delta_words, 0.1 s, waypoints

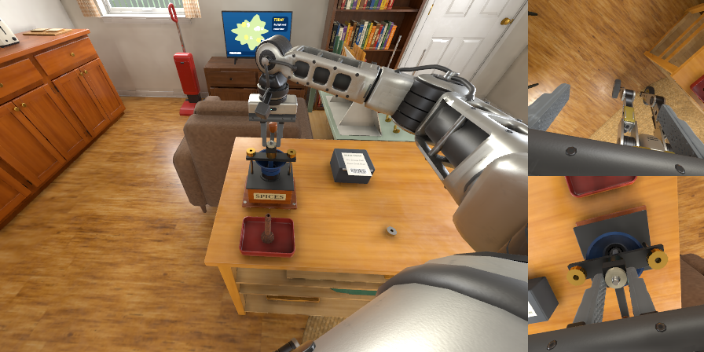R 20 329 454, 0 100 0, -100 0 5, 27. L -426 120 127, 0 100 0, 89 0 45, 110. Base. Head -27 46. Camera 547, 0 72 70, 100 0 0

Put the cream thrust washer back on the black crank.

R down 1 tipaway 0 open 13 L away 1 B500500500 E501500
